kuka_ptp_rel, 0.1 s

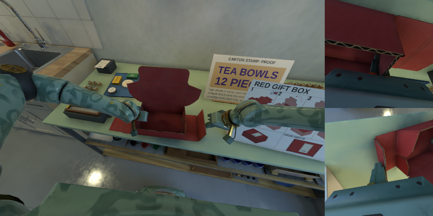R joints 98 57 -119 121 80 -46 83, 435 -182 62, 23 39 -89, -4 92 39, 0. L joints 95 36 -123 115 59 -70 117, 479 163 18, 45 -2 -89, 5 100 0, 3. Torso joints 310. Base. Head 6 52. Camera 151 7 539, 62 6 -78, 10 -100 0

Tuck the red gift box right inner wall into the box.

R: PTP_REL {A1 1.05, A2 -1.31, A3 0.40, A4 0.44, A5 0.79, A6 -2.01, A7 2.29}
R: GRIP(0.4)
L: GRIP(0.0)
